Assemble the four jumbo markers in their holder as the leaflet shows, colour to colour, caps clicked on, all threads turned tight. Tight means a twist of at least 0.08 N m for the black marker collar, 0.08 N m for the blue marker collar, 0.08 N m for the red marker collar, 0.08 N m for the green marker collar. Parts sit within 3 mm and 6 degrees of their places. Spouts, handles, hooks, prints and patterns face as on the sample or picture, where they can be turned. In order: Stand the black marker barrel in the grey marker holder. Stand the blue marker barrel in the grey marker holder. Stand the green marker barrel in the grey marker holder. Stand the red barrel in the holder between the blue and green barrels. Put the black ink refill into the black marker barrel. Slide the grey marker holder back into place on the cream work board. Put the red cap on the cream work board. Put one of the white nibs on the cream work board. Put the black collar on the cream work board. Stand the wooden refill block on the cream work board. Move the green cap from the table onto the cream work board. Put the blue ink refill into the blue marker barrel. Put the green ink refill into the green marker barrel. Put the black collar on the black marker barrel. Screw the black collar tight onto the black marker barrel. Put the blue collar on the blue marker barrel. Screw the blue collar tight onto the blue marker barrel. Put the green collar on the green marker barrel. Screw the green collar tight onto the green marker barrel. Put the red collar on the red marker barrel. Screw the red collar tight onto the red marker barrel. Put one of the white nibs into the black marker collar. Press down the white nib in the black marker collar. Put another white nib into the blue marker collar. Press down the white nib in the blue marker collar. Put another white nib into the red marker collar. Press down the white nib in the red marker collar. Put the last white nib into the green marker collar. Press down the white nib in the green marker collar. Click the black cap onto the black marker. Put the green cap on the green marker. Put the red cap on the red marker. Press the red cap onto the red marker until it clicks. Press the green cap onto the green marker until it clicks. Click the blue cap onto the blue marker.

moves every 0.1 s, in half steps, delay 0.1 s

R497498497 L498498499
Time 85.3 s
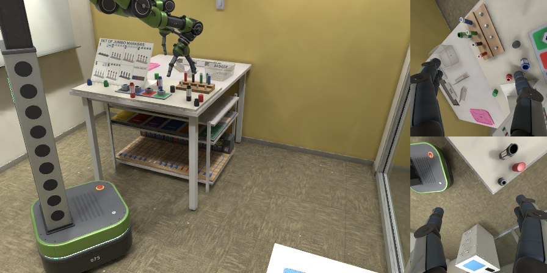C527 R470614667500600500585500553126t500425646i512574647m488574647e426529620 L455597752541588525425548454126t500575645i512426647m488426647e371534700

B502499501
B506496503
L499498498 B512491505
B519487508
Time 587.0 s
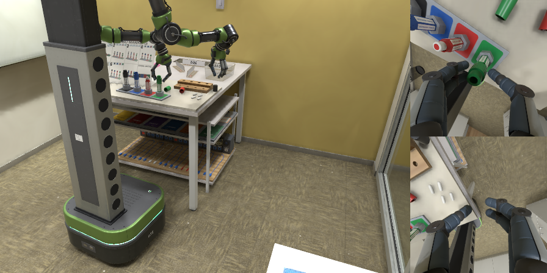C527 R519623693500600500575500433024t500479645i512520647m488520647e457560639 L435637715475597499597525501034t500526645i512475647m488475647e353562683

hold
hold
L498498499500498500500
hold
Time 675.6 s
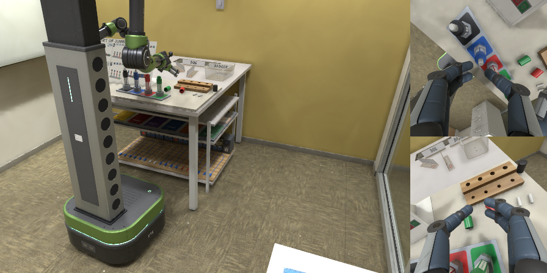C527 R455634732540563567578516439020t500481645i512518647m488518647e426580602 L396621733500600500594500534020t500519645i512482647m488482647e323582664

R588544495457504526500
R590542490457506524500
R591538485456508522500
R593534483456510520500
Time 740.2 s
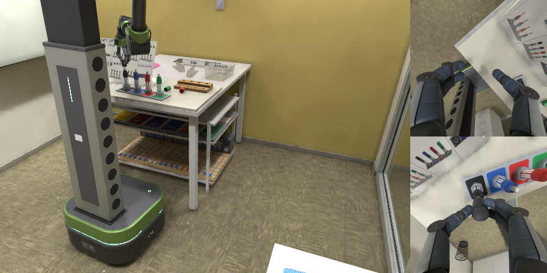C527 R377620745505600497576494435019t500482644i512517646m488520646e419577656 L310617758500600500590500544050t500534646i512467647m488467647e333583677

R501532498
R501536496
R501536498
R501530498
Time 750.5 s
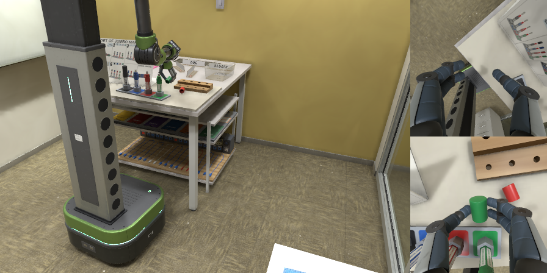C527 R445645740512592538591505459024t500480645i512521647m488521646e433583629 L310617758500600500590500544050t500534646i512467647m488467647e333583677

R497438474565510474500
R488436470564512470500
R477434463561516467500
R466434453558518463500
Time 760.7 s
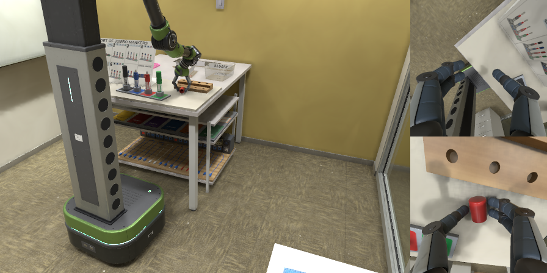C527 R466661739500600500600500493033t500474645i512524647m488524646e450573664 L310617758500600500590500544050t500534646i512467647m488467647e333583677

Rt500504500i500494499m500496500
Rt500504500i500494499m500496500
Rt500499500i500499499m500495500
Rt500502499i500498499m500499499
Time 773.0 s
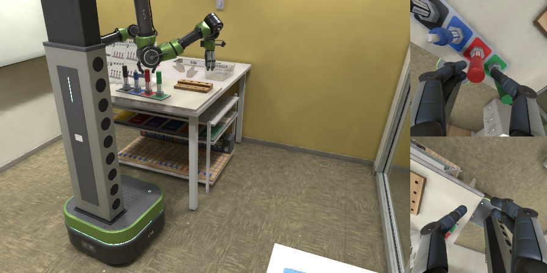C527 R506607675500600500523500403042t500470646i512529647m488529647e436583627 L416629724500600500599500513043t500531646i512471647m488471647e329583672

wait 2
Lt500495500i500504500m500504500
Li500505500m500505500
Lt500495500i500505500
Lt500495500i500505500m500505500
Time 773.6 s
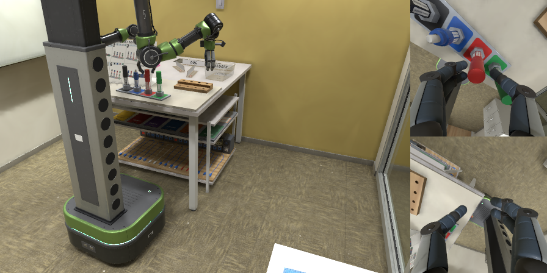C527 R505607675500600500523500403042t500470646i512529647m488529647e435583627 L416629725500600500599500513038t500528646i512473647m488473647e329583672

Lt500495500i500505500m500505500
Lt500495500i500505500m500505500
Lt500495500i500505500m500505500
Lt500495500i500505500m500505500
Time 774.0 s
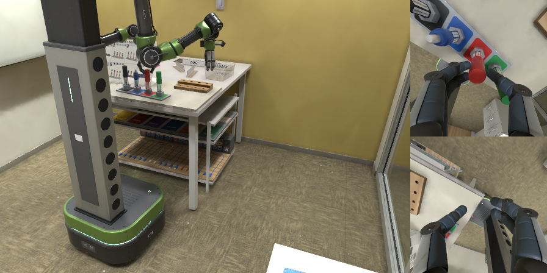C527 R505607675500600500523500403042t500470646i512529647m488529647e435583627 L416629725500600500599500513027t500522646i512479647m488478647e329583672

Lt500499500i500501500m500501500
Lt500488495i500509497m500509497
Lt500477489i500517493m500517493
Lt500469483i500524489m500524489
Lt500472485
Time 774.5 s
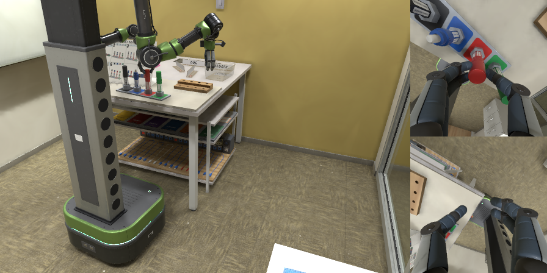C527 R505607675500600500523500403042t500470646i512529647m488529647e435583627 L416629725500600500599500513021t500518645i512481647m488480647e329583672

Li500524490m500525489
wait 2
L498500499
L497502497
L495510497
L495518497
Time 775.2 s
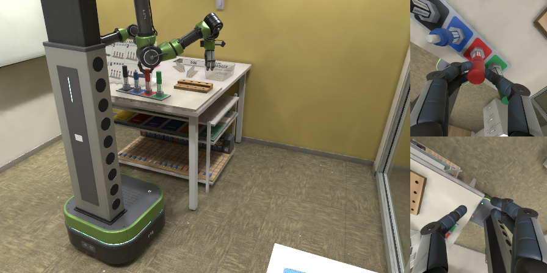C527 R505607675500600500523500403042t500470646i512529647m488529647e435583627 L416629725500600500599500513019t500517644i512481646m488480646e329583672

L493524498
L493530498
hold
L495524497
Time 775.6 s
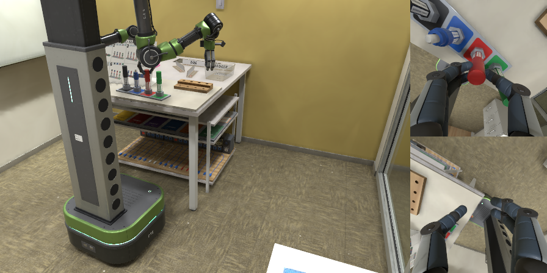C527 R505607675500600500523500403042t500470646i512529647m488529647e435583627 L416630724500600500599500513019t500517644i512482646m488481646e328583672

L497514497t500472486i500523491m500523491
L498502499
L499492498
L500484500
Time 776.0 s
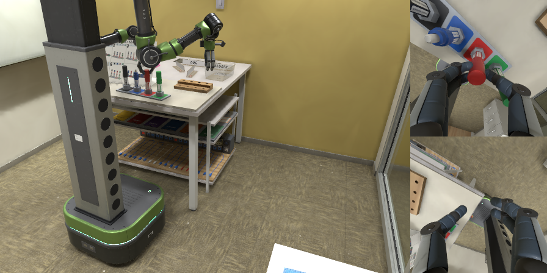C527 R505607675500600500523500403042t500470646i512529647m488529647e435583627 L416630724500600500599500513019t500517643i512482646m488481645e328583672

L500484500
hold
hold
hold
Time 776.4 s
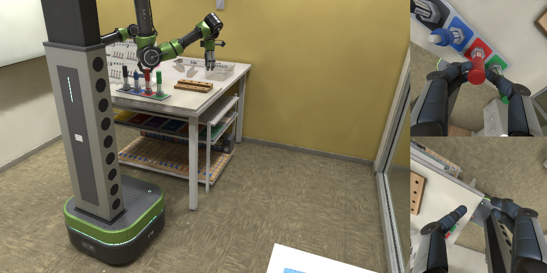C527 R505607675500600500523500403042t500470646i512529647m488529647e436583627 L416628725500600500599501513019t500517643i512481646m488480646e329583672

hold
hold
L499506498501500498500
L499512498
L499512498
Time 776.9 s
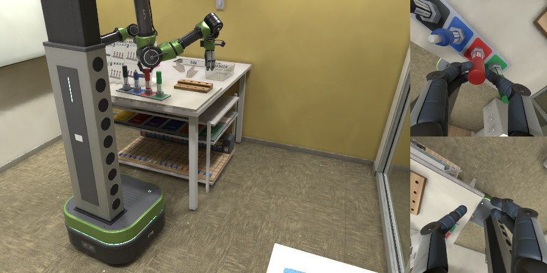C527 R505607675500600500523500403042t500470646i512529647m488529647e436583627 L416629725500600500599500513019t500517643i512481646m488480646e329583672

hold
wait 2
Lt500486494i500512496m500513496
Lt500499500i500501500m500501500
Lt500501500i500499500m500499500
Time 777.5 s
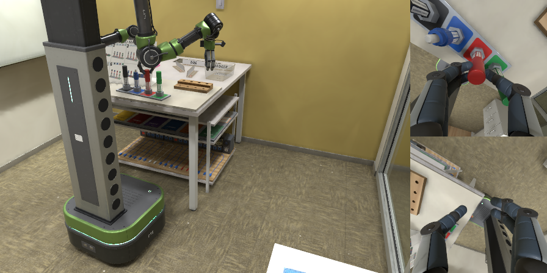C527 R505607675500600500523500403042t500470646i512529647m488529647e435583627 L416630724500600500599500513020t500517643i512481646m488480646e328583672

Lt500502500i500497500m500497500
Lt500503500i500496500m500496500
Lt500508500i500491500m500492500
Lt500510501i500490500m500491500
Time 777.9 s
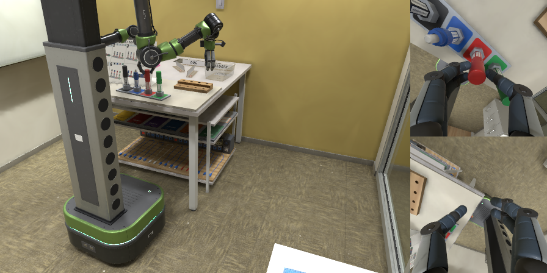C527 R505607675500600500523500403042t500470646i512529647m488529647e435583627 L416630725500600500599500513027t500521644i512478646m488477646e328583672

Li500493500m500494500
Li500497500
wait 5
L498492499
L498478499
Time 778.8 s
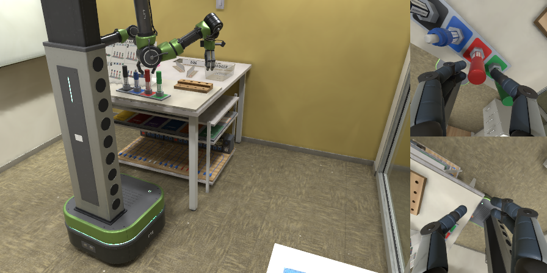C527 R505607675500600500523500403042t500470646i512529647m488529647e435583627 L416630724501600500599499513043t500530645i512470646m488470646e328583672

L498462499
L498450499
L499454498
L499470498
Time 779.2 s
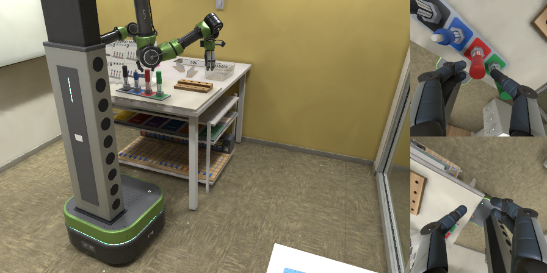C527 R505607675500600500523500403042t500470646i512529647m488529647e435583627 L416625725501600501599499513043t500530645i512470646m488470646e329583672

hold
L498496499
hold
hold
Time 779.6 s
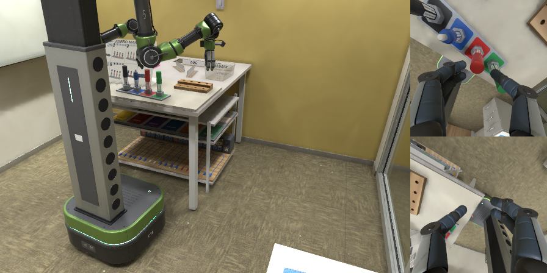C527 R505607675500600500523500403042t500470646i512529647m488529647e435583627 L416621724501600500599499513043t500530645i512470646m488470646e329583673

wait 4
L510486491499506498500
L528474482501512496500
L559472467500520494500
L583486454500526492500
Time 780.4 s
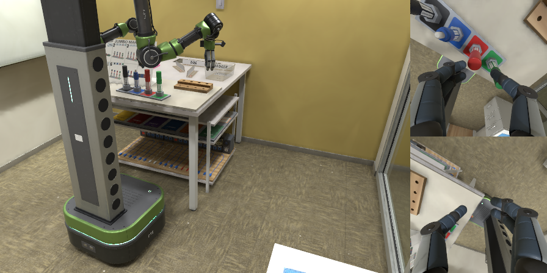C527 R505607675500600500523500403042t500470646i512529647m488529647e435583627 L419619723502600500600498510043t500530645i512470646m488470646e330583673

L590514450500528492500
L579542455500526492500
L550558472500518494500
L525560485
